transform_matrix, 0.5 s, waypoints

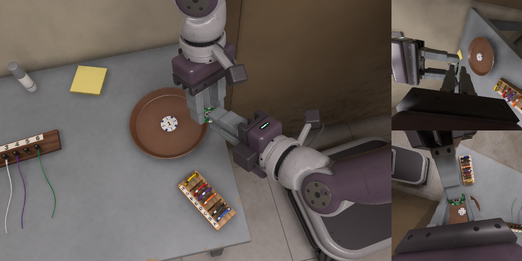R 559 -163 178, 7 31 -95, 91 37 19, 38. L 546 -134 178, 41 -84 -37, 1 40 -91, 14. Camera 651 114 727, -10 -40 -91, -95 32 -4
right matrix: -0.409 0.910 0.070 0.559 0.876 0.370 0.309 -0.163 0.255 0.187 -0.949 0.178; gripper: 0.038
left matrix: -0.912 0.006 0.410 0.546 -0.372 0.404 -0.836 -0.134 -0.171 -0.915 -0.366 0.178; gripper: 0.014

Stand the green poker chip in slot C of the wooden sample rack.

right matrix: -0.409 0.910 0.069 0.558 0.876 0.370 0.309 -0.162 0.256 0.187 -0.949 0.178; gripper: 0.035
left matrix: -0.911 0.006 0.411 0.547 -0.374 0.405 -0.835 -0.137 -0.172 -0.914 -0.367 0.177; gripper: 0.000
